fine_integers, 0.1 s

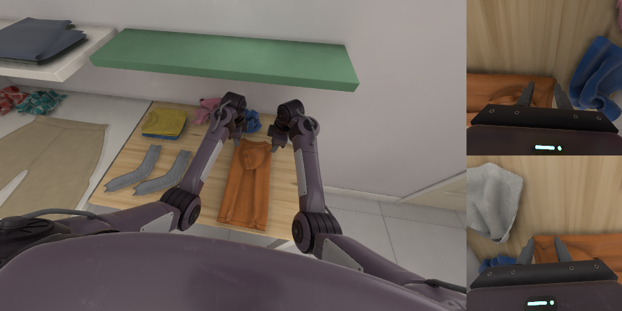R 594 -82 47, 11 7 -99, -99 1 -11, 41. L 600 75 48, 11 -7 -99, 99 0 11, 41. Base. Head 10 56. Camera 126 12 632, 55 10 -83, 17 -99 0
59369,-8150,4663,-21232,21436,-420,4090,59973,7509,4779,21386,21292,453,4088,0,0,0,1730,9778

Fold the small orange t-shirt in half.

60566,-7765,3912,-21718,21887,593,4090,61116,6978,3998,21857,21762,-568,4088,-5,-10,2,1753,9778
